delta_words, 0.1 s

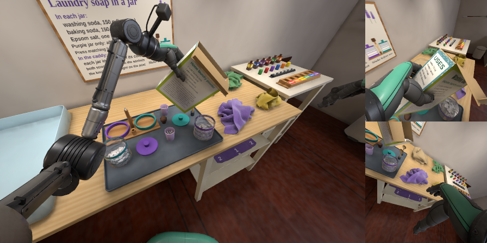R 408 216 235, -1 100 0, -21 0 98, 96, tips 15 -12 123, 21 106 124, 4 106 125, -13 107 122, -28 104 102. L 6 201 468, 58 82 -4, -21 10 -97, 49, tips 13 -13 124, 21 -77 125, 3 -77 125, -13 -76 121, -27 -76 109. Base. Head 3 37. Camera 498, 0 70 72, 100 1 0

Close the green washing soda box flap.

R near 1 tipaway 0t500500500 L right 12 down 8 near 15 tipnear 4 ccw 7 tipright 13 close 15t503468493i499517496m500508498r500503500l499501500 B500500500
